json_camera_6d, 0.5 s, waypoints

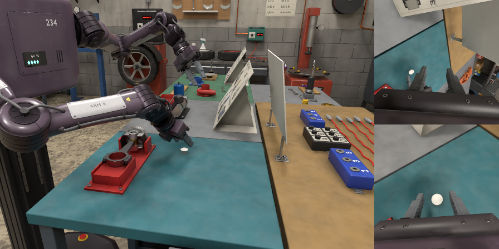R -13 59 944, 43 52 74, 76 23 -60, 53. L 45 -177 1025, 46 87 -19, 63 -47 -62, 41. Base. Camera 438, 1 -94 -35
{"right": {"position": [-0.013, 0.059, 0.944], "rotation": [0.486, -0.822, 0.297, 0.763, 0.233, -0.603], "gripper": 0.053}, "left": {"position": [0.045, -0.177, 1.025], "rotation": [0.626, -0.162, 0.763, 0.632, -0.468, -0.618], "gripper": 0.041}, "base": [0.000, 0.000, 0.000]}

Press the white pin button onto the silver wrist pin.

{"right": {"position": [-0.010, 0.081, 0.957], "rotation": [0.487, -0.821, 0.298, 0.763, 0.234, -0.603], "gripper": 0.042}, "left": {"position": [0.045, -0.177, 1.026], "rotation": [0.626, -0.162, 0.763, 0.632, -0.468, -0.618], "gripper": 0.041}, "base": [0.000, 0.000, 0.000]}
